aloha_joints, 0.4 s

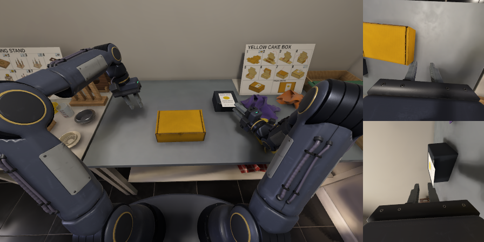R joints -3 31 -40 120 -60 -75 -68, 539 -276 112, 90 43 -6, -6 -3 -100, 22. L joints -1 26 5 73 -9 85 11, 501 208 162, -8 -21 -97, -7 98 -21, 33. Torso joints 383. Base. Head 0 50. Camera 50 0 592, 64 0 -77, 0 -100 0
[-0.022, 0.461, 0.079, 1.282, -0.161, 1.490, 0.187, 0.30, -0.046, 0.533, -0.707, 2.099, -1.049, -1.317, -1.184, 0.20, 0.383, 0.000, 0.000, 0.000, 0.001, 0.874]

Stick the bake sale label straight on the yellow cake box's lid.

[-0.041, 0.473, 0.075, 1.266, -0.194, 1.505, 0.190, 0.30, 0.007, 0.588, -0.690, 2.053, -1.051, -1.388, -1.179, 0.20, 0.383, 0.000, 0.000, 0.000, 0.001, 0.874]
